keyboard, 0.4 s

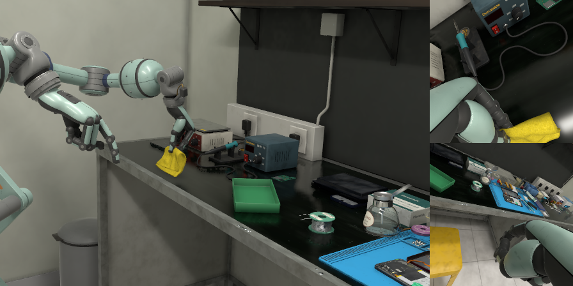R -240 268 946, 1 100 0, 99 -1 -10, 0, tips 33 78 94, 29 109 121, 5 40 64, -10 38 59. L -106 395 1535, -32 90 -28, -68 -43 -60, 0, tips 12 -38 125, 24 -51 126, 7 -53 126, -10 -43 56. Camera 460, 1 23 97, 100 -4 0

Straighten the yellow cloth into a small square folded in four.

L> a3 r4 s2 q1
